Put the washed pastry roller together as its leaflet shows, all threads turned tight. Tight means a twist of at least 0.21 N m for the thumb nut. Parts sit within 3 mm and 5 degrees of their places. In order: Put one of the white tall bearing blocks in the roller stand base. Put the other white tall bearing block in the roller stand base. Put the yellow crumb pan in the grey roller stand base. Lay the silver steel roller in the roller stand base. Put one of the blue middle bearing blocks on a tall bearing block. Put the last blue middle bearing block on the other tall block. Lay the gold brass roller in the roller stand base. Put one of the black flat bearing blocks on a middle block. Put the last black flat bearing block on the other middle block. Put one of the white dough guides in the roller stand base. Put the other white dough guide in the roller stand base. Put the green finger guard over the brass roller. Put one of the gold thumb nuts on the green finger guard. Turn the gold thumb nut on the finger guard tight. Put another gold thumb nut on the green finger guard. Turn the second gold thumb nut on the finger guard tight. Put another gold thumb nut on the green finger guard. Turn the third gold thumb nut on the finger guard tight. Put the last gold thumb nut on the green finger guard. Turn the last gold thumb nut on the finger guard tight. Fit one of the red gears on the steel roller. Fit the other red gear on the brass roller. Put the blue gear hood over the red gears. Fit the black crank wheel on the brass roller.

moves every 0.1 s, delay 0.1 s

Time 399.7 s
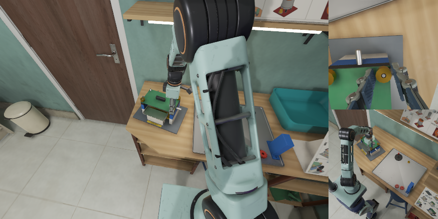C550 R510648372500600500479500402035e514522304

R499499500
R499496500
R502491501500499500500
R506485502500497500500
R516482504500492500504
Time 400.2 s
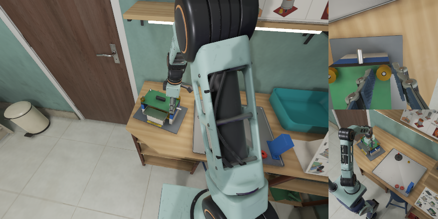C550 R510645372500600500480500402035e514521303

R528482507500487500500
R541487511500483500500
R551494513500479500500
R555501514500477500500
R555505514500477500500
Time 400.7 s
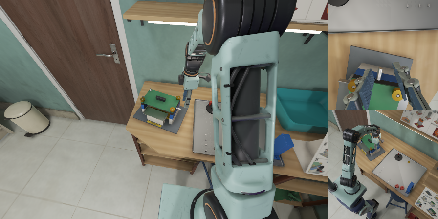C550 R531638377500600501511501401039e524519303

R556507513500477500500
R557509514500476500500
R557510515500476499500
R555511514501477499500
R556512514501477500500
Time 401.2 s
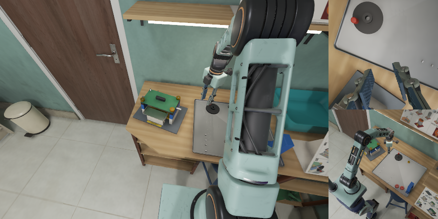C550 R561643385500600500553499415039e540525312

R557514514501477500500
R557515514500476500500
R554515514500476500500
R554518514501477500500
R554521514501477499500
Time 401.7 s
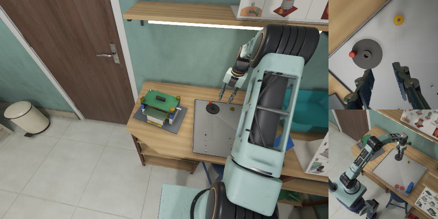C550 R592651392500600499585500447039e560539320

R550522512501478499500
R542523510501480500500
R530520508501485500500
R519515505501490499500
R508508503501494499500
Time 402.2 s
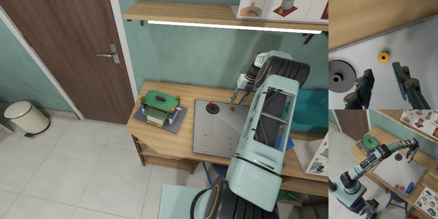C550 R614662398500600499598500479039e575560325

R503503502
hold
hold
hold
hold
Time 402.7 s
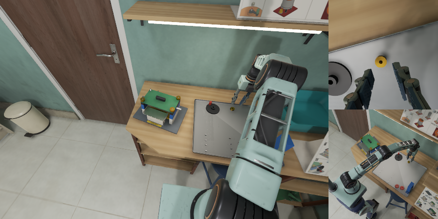C550 R616664398500600500599499483039e577563326

R499503500
R499508501
R499515502
R498520503501500500500
R498522503
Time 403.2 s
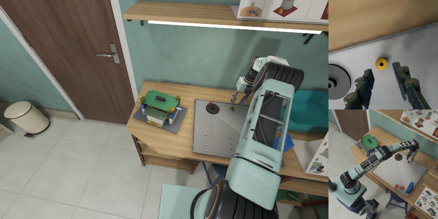C550 R615668399501600500599499483039e577565326

R499521502
R500518501
R500516500
R500510500
R501505500
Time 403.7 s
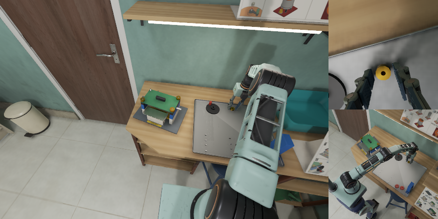C550 R615679399500600500599500483039e577572328

R501502500
R500501500
hold
R500500500500499500477
hold
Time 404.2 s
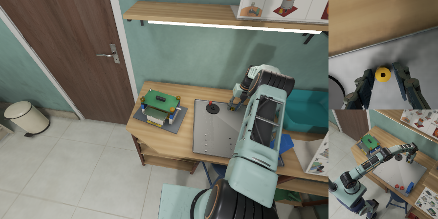C550 R615679400501600500599500483039e578573328

R500500500
hold
hold
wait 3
R500497500
R500494500
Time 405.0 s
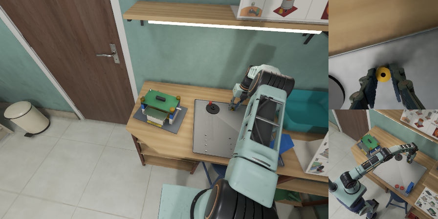C550 R615680400501600500599500484025e578573328

R500487500
R500479500
R500474500
R500474499
R500479500
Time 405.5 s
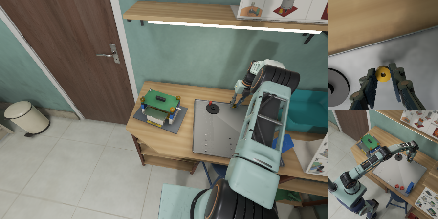C550 R615671400501600501599499484025e577567327

R500486500
R500494500
hold
hold
hold
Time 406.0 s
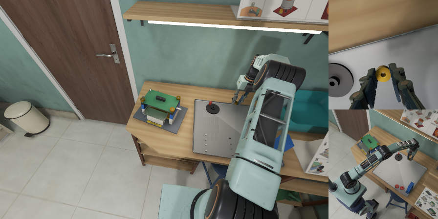C550 R615664399500600500599500484025e577563326

B500501500
B500504500
B500508500
B500513500
B501517499
B501521499
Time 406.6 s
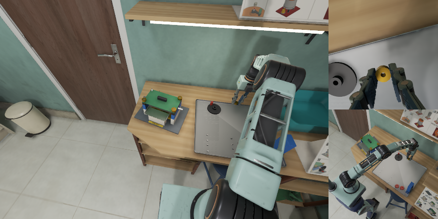C550 R615665400500600500599500484025e576564326

B501525499
B501528500
B501530499
B501533499
B501534499
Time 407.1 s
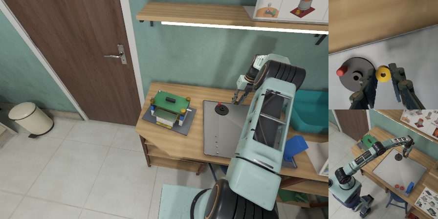C550 R615665400500600500599500484025e576564326

B501537499
B501537499
B501538499
B501537499
B501536499
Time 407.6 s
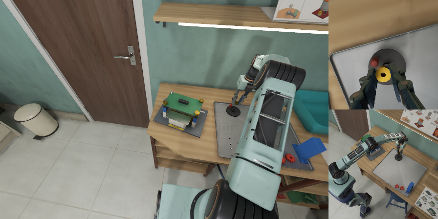C550 R615664400501600500599500484025e577564326

B501535499
B501533499
B501531499
B501529500
B501525500
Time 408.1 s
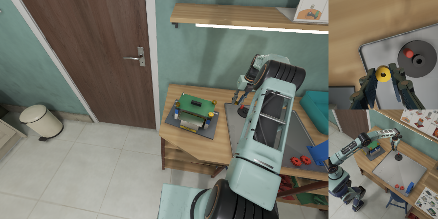C550 R615664400501600500599500484025e577563326

B501521499
B501518499
B500514500
B500510500
B500505500
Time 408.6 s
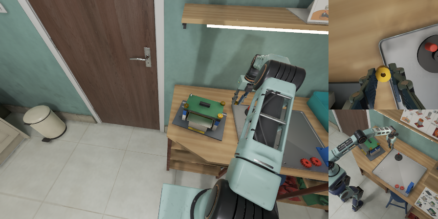C550 R615664399501600500599499484025e577563326

hold
hold
R500496500
R498491500500498500500
R495481498500495500500
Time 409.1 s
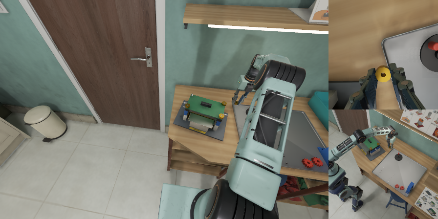C550 R615664399500600500599500484025e576563326

R489471496500491500500
R479462493500486500500
R469459490499481500500
R459463487499479500500
R452469486499478500500
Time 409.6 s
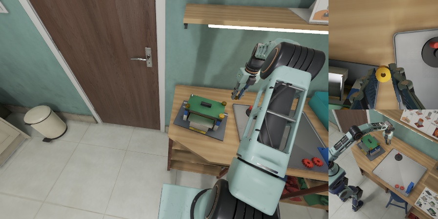C550 R606648397501600501600499505025e572547321

R447475486499478501500
R445480488499478501500
R443486490499478500500
R440489493499478500500
R440493497499478500500
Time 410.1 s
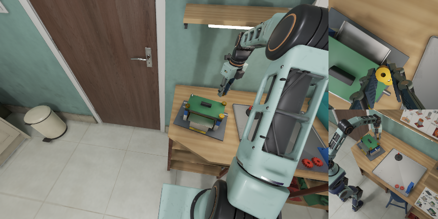C550 R578635390501600501589499545025e560529311

R442498502499478501500
R445505511500478501500
R451509520500479501500
R461513527500481501500
R472514529500484500500
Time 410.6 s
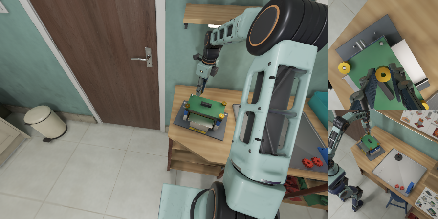C550 R547635394500600500563500578025e550528314

R485511523501489500500
R493507515501493501500
R498503507
R499501502501499500500
hold
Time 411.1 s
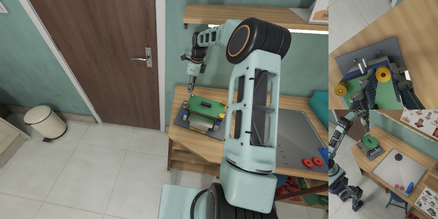C550 R538640404500600500547500588025e547538323

hold
R504501498
R507502496
R509504494
R509506493
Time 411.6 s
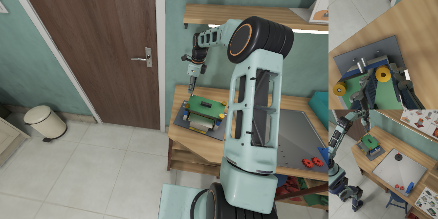C550 R540641403500600501546499589025e548537322

R506508496499500499500
R502508499
R499508500
R500507500
R500506500
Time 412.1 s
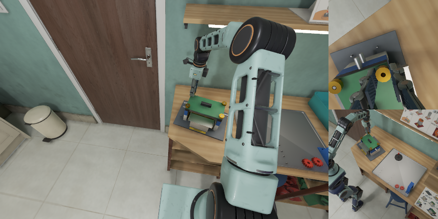C550 R542645402501600500546500589025e549538322

R500504500
hold
hold
R501501500500522500500
R501501500500543500500
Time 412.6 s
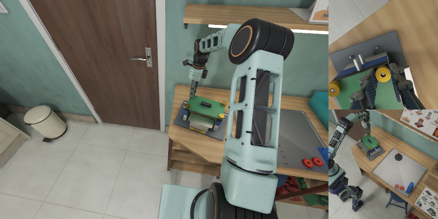C550 R542646402501600500546500589025e549538323

R501501500500550500500
R501501500500551500500
R501501500500551500500
R501501500500551500500
R501501500500550500500
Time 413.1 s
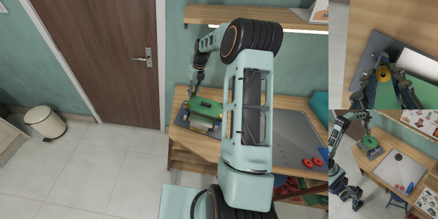C550 R542646402500600500598500518025e542537323

R501501500499551500500
R501501500499551500500
R501501500500551500500
R501502500500551499500
R501502500500551499500
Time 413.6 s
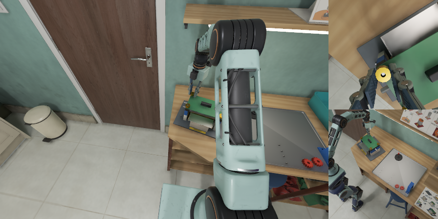C550 R542646402500600500571500429025e535537323

R501502500500550500500
R501502500499551500500
R501502500499552499500
R501502500499551499500
R501502500499551499500
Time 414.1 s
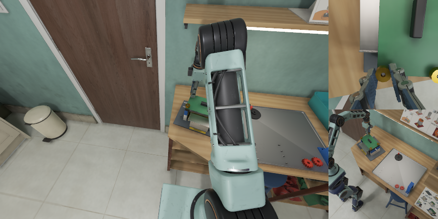C550 R542646402500600500481500402025e527538324

R501502500499550499500
R501502500500551499500
R501502500500551499500
R502502500499552500500
R502502500499548500500
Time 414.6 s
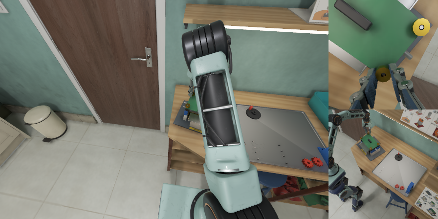C550 R542646402500600501409500460025e520541324

R502502500499529499500
R501502500499510499500
hold
hold
R500500500500500500500
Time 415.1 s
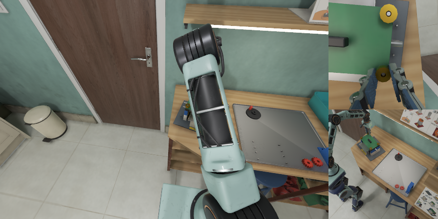C550 R542646402500600500400500505025e517542324

hold
hold
hold
R501501500500498500510
R501502500500493499500
R501502500500474499500
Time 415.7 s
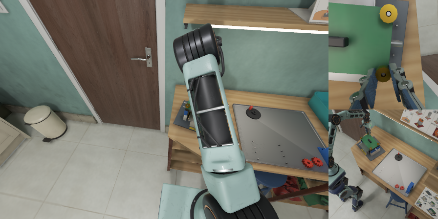C550 R542646402500600500400500505027e517542324

R500500500500455500500
R500499500500447501500
R500499500500445500500
R499500500500445500500
R499500500500446501500
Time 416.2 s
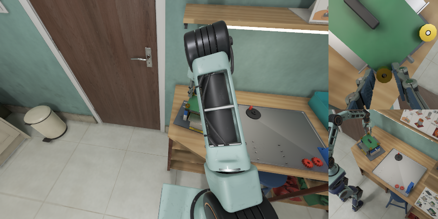C550 R542647402501600500426500433035e522540324

R500500500500445501500
R500500500501445500500
R500500500501445500500
R500499500500445500500
R500499500500445500500
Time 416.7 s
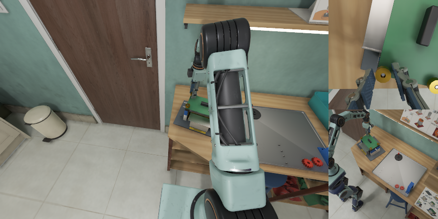C550 R542647402501600500521500402035e530538323

R500500500500445500500
R500500500500446501500
R500500500500445501500
R500500500500446500500
R500500500500445500500
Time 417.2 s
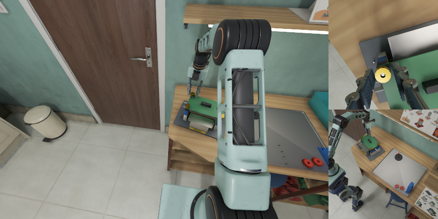C550 R542647402500600500595500469035e538537323

R500500500500445500500
R500500500500446500500
R499500500500445500500
R500500500500445500500
R500500500500446500500
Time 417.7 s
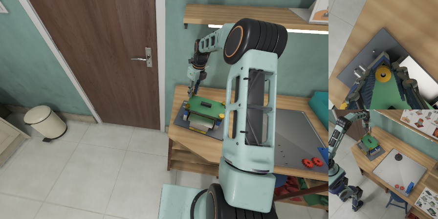C550 R542647402500600500575500567035e546538323

R500500500500445500500
R500500500500445500500
R500500500500446501500
R500500500500445501500
R500500500501445500500
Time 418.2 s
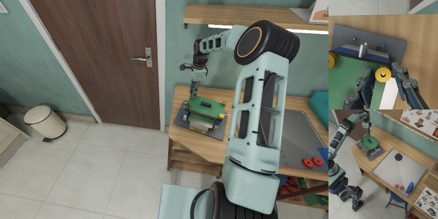C550 R542647402500600500480500598035e554540323

R500500500501445500500
R500500500500446500500
R500500500500446500500
R500500500500450500483
R500500500500469500500
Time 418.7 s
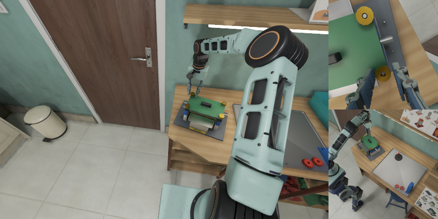C550 R542647402500600500405500532035e561543322

R500500501500495500500
R500500500500523500500
R500500500500545500500
R500500500500554500500
R500500500500556500504
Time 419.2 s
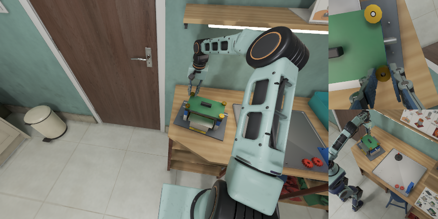C550 R542647402500600500408500539025e561543323

R500500500500555500500
R500501500499554500500
R500501500499555500500
R500501500500555500500
R500501500500554499500
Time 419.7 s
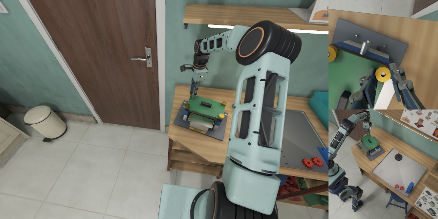C550 R542647402500600500489500599025e553540323

R500501500499554499500
R500501500499554500500
R500501500500555500500
R500501500500555500500
R500501500499556500500
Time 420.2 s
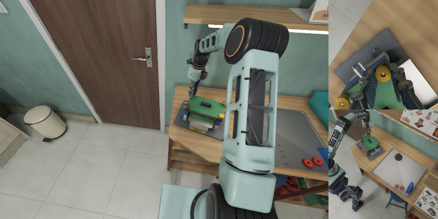C550 R542647402500600500580500561025e545537323

R500501500499555500500
R500501500500554500500
R500501500500554500500
R501501500499555500500
R501502500499555500500
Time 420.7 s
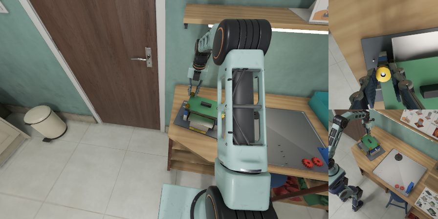C550 R542647402500600500592500461025e537537323

R501502500500555499500
R501502500500555499500
R501502500500554499500
R501502500499555500500
R501502500499555500500
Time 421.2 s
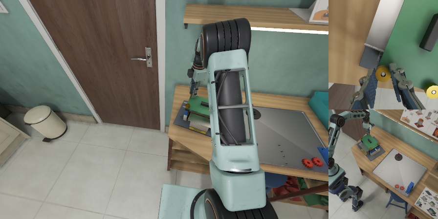C550 R542647402500600500513500401025e529538323

R501502500499554499500
R501502499499554499500
R501502499499556499500
R501502499499555499500
R501502499499554499500
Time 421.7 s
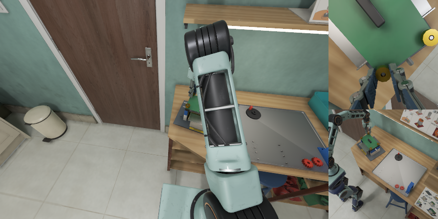C550 R542647402500600500420500440025e521540324

R501502499499551499500
R501502499499532499500
hold
hold
hold
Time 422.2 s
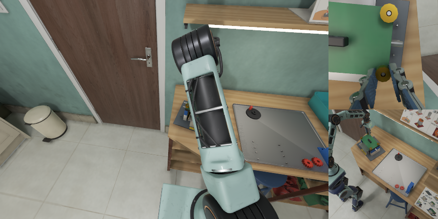C550 R542647402500600500400500505025e516543324

R501502499500499500510
R501502499500494500500
R501500500500474500500
R500499500500455500500
R500500500500447500500
